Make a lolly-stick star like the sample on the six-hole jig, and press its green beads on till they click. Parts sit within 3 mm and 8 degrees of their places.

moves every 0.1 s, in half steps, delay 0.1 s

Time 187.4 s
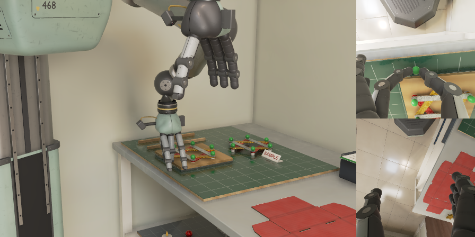C514 R512533449500600500561500579126t500425645i523574647m500574647r477574647e447438420 L494609578500600500470500595010t500515645i523409638m500487647r477409637e524510516

L514460567
L514478567
L511500555e538500568
L506510531e517500535
L500512512e502506508
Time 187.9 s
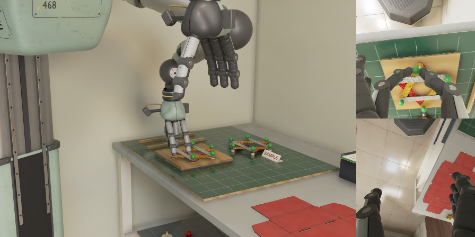C514 R512533449500600500561500579126t500425645i523574647m500574647r477574647e447438420 L498604592500600500470500595010t500515645i523409638m500487647r477409638e535511533

L496508503e497504495
hold
hold
hold
hold
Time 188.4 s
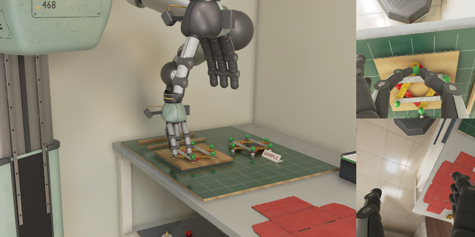C514 R512533449500600500561500579126t500425645i523574647m500574647r477574647e447438420 L498606593500600500470500595010t500515645i523409638m500487647r477409638e535512535

L498500500
L498504498
L496506499
L496506499
L496504501
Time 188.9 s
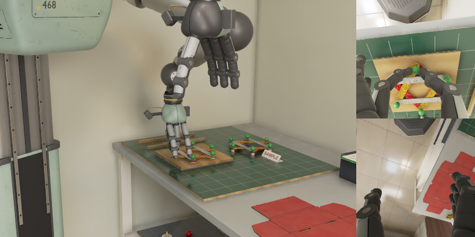C514 R512533449500600500561500579126t500425645i523574647m500574647r477574647e447438420 L498607593500600500470500595010t500515645i523409638m500487647r477409638e535513535

L498502500
hold
hold
hold
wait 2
L496498499
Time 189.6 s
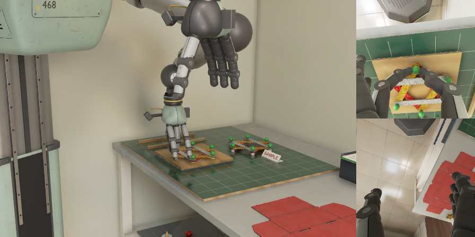C514 R512533449500600500561500579126t500425645i523574647m500574647r477574647e447438420 L498608593500600500470500595010t500515645i523409638m500487647r477409638e535513535

hold
hold
hold
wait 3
L496500501t500498499m500503499
L496502501t500499500m500501500
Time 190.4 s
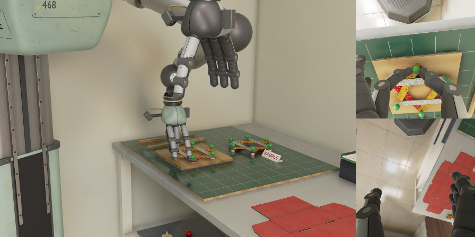C514 R512533449500600500561500579126t500425645i523574647m500574647r477574647e447438420 L498608593500600500470500595010t500515645i523409638m500487647r477409638e534513534

Lt500501500m500499500
Lt500501500
Lt500502500m500499500
Lm500499500
Lt500505500m500496500
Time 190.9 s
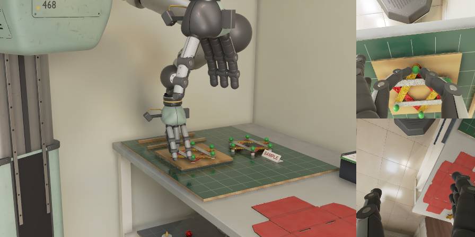C514 R512533449500600500561500579126t500425645i523574647m500574647r477574647e447438420 L498609593500600500470500595013t500517645i523409638m500486647r477409638e534514534

L498494500t500504500i500497498m500495500r500497498
L498488500t500503500i500493495r500493495
L498484500t500497500i500489492m500503500r500488491
L496482499t500494500m500506500
L501480496500496500500
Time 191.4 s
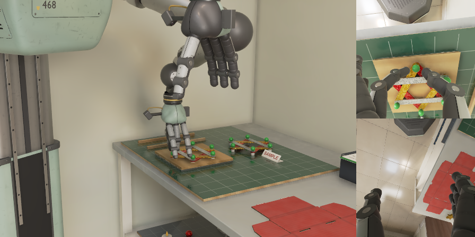C514 R512533449500600500561500579126t500425645i523574647m500574647r477574647e447438420 L498607593500600500470500595021t500520645i523403633m500482647r477403634e535513535

L529484482500490500500t500494500m500506500
L554490464500482500500t500494500m500506500
L568496453500478500500t500494500m500506500
L566502454500478500500t500494500m500506500
L539510473500486500500t500494500m500505500
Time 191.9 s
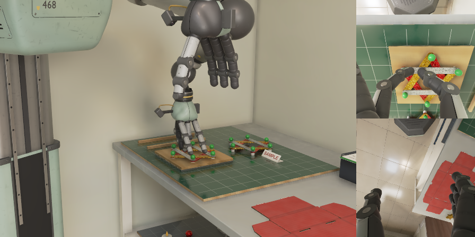C514 R512533449500600500561500579126t500425645i523574647m500574647r477574647e447438420 L508604587499600500459500591003t500512645i523397629m500491647r477397629e533504525

L511516492t500496499m500506498r500501501
L496520501t500490495i500502502m500516492r500504504
L496518501500500498500t500489495i500507506m500517492r500506505
L498514500t500493497i500507506m500512495r500506505
L498508498t500494498i500504504m500511496
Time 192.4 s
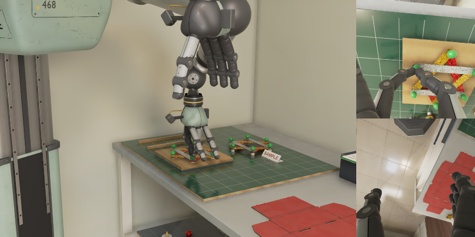C514 R512533449500600500561500579126t500425645i523574647m500574647r477574647e447438420 L513607583500600500453500588000t500508645i523401632m500494647r477401633e531503520

L498496500r500504503
L505480503i500499499r500502502
L530478518
L556486533m500511495
L572496540t500493497r500498498
